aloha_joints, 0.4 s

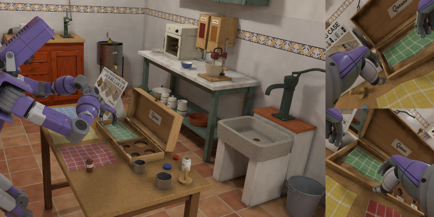R joints 85 20 -57 99 28 -93 56, 578 -29 100, -1 0 -100, 100 0 -1, 44, tips 15 17 125, 21 76 125, 4 77 125, -13 77 122. L joints 79 37 -49 105 35 -87 48, 579 147 99, 0 0 -100, -100 0 0, 44, tips 15 -17 125, 21 -77 126, 4 -77 126, -13 -77 122. Torso joints 411. Base. Camera -63 -1680 877, 48 80 -35, 87 -49 8
[1.384, 0.644, -0.854, 1.839, 0.607, -1.513, 0.830, 0.46, 0.015, -0.017, 0.125, 0.021, -0.077, 0.126, 0.004, -0.077, 0.126, -0.013, -0.077, 0.122, 1.476, 0.351, -0.992, 1.725, 0.484, -1.626, 0.986, 0.46, 0.015, 0.017, 0.125, 0.021, 0.076, 0.125, 0.004, 0.077, 0.125, -0.013, 0.077, 0.122, 0.411, 0.000, 0.000, 0.000]

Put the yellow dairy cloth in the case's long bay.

[1.206, 0.879, -0.783, 2.046, 0.669, -1.428, 0.834, 0.46, 0.015, -0.018, 0.125, 0.021, -0.076, 0.125, 0.004, -0.076, 0.126, -0.013, -0.077, 0.122, 1.401, 0.254, -1.081, 1.840, 0.379, -1.758, 1.152, 0.46, 0.015, 0.018, 0.125, 0.021, 0.076, 0.125, 0.004, 0.076, 0.125, -0.013, 0.076, 0.122, 0.411, 0.000, 0.000, 0.000]
